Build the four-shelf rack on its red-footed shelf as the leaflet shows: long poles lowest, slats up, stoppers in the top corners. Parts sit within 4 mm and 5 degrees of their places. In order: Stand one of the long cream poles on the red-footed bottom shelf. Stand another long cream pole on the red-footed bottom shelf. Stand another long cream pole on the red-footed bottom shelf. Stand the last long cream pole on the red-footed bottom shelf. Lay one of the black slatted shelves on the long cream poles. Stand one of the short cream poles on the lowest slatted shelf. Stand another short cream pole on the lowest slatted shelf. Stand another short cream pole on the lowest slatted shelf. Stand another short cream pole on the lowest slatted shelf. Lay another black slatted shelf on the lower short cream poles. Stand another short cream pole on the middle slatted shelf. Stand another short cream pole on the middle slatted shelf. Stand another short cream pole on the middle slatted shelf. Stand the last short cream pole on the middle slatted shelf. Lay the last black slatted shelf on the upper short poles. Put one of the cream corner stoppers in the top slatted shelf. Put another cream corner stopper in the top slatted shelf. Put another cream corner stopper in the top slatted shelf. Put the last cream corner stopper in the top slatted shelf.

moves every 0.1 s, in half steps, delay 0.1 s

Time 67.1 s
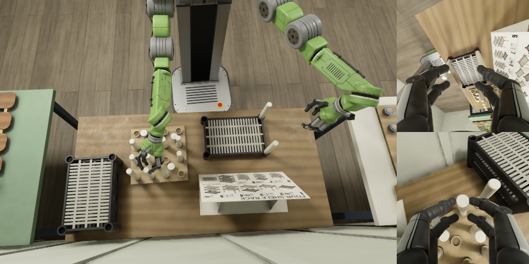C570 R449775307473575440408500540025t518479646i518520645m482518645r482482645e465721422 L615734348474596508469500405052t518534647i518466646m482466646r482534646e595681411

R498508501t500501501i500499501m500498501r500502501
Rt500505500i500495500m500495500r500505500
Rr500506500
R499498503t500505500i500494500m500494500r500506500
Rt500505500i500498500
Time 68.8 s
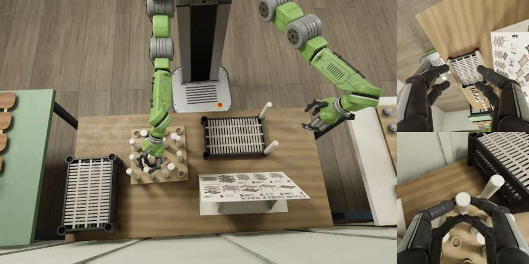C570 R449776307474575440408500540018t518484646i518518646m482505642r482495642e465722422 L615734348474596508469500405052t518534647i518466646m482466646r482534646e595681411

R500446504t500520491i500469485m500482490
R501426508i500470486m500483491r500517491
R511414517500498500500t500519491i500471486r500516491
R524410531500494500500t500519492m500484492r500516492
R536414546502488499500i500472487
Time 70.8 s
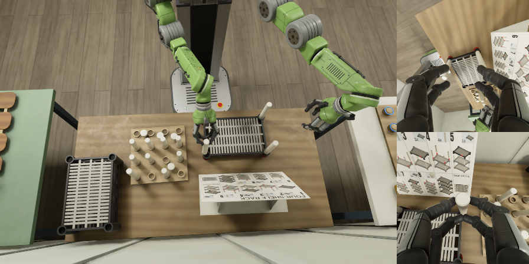C570 R513761333508576435401500487019t518483646i518518646m482506643r482495643e474724442 L615734348474596508469500405052t518534647i518466646m482466646r482534646e595681411

R505542502
hold
R496504502
hold
hold
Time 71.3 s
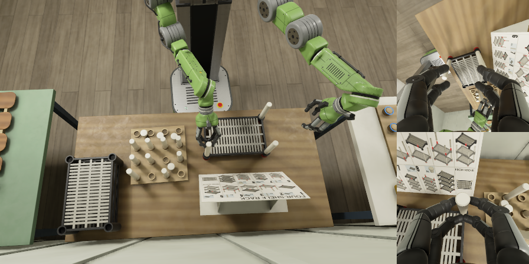C570 R514767333509575435401500486019t518483646i518518646m482506643r482495643e474726443 L615734348474596508469500405052t518534647i518466646m482466646r482534646e595681411

hold
R496504502
R496512502
R496520502
R498524501
R498526501
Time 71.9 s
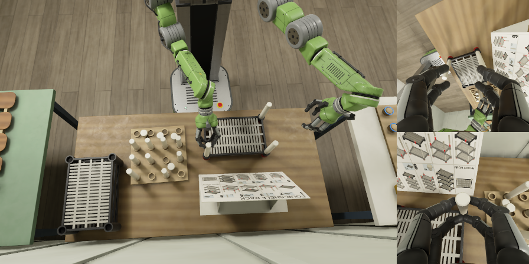C570 R514770333509575435401500486019t518483646i518518646m482506643r482495643e474727443 L615734348474596508469500405052t518534647i518466646m482466646r482534646e595681411

R498526501
hold
R497504503
hold
hold
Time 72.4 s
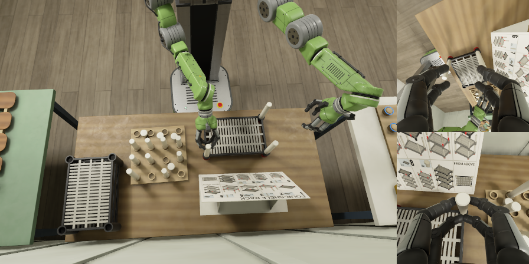C570 R514774333509575435401500486019t518483646i518518646m482506643r482495643e474727443 L615734348474596508469500405052t518534647i518466646m482466646r482534646e595681411

hold
R498500501
R498502501
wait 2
R496502502t500513495i500480492m500490495r500510495
Rt500505499i500493498m500496499r500504499
Rt500499500i500501500m500501500r500499500
Rt500499500i500501500m500501500r500499500
Rt500498500i500502500m500502500r500498500
R498498501t500498500i500502500m500502500r500498500
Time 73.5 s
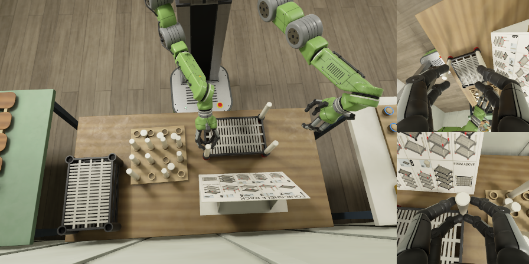C570 R513774333509575435401500486023t518481647i518520647m482507643r482493643e474727443 L615734348474596508469500405052t518534647i518466646m482466646r482534646e595681411

R498474501t500495500i500505500m500508501r500492501
R498452501t500489500i500510500m500517502r500482502
R492438501t500485500i500515500m500523503r500476503
R480436498500502500500t500487500i500513500m500522502r500478502
R452438490500506500500
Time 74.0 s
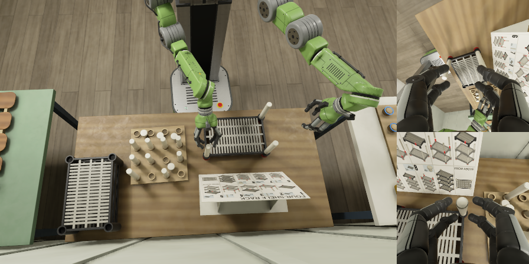C570 R513767332509575435401500486042t518470647i518529647m482522645r482478645e474726443 L615734348474596508469500405052t518534647i518466646m482466646r482534646e595681411

R425448481500510500500t500505500i500495500m500499501r500501501
R405464475500516500500t500505500i500495500m500496500r500505500
R395476472500522500500t500505500i500495500r500505500
R392486469500528500500t500504499i500495499m500496499r500505499
R390492466498530501500t500511497i500485496m500486496r500514496
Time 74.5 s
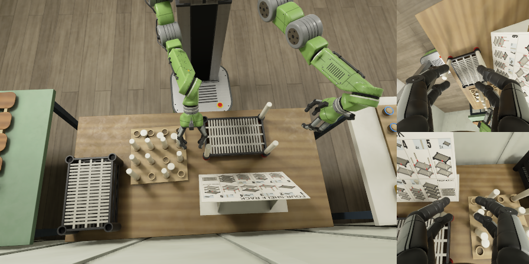C570 R491755327501575434400501500046t518469647i518531647m482530646r482471647e470723440 L615734348474596508469500405052t518534647i518466646m482466646r482534646e595681411

R392500465499532503500t500503499i500497499m500497499r500503499
R392506465501532502500t500508499i500489498m500489498r500511498
R391510463500534500500t500496501i500506502m500506502r500493502
R391514463500532500500t500497501m500506502
R393518462501530502500
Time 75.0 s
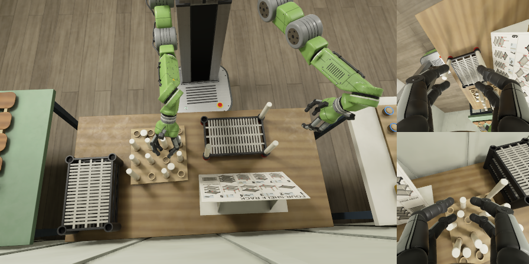C570 R462756317482575437404501528031t518476646i518523646m482522645r482478645e466722431 L615734348474596508469500405052t518534647i518466646m482466646r482534646e595681411

R395520461501528502500
R397524461498524501500
R403526465498518501500
R424526473500510500500
R447520483
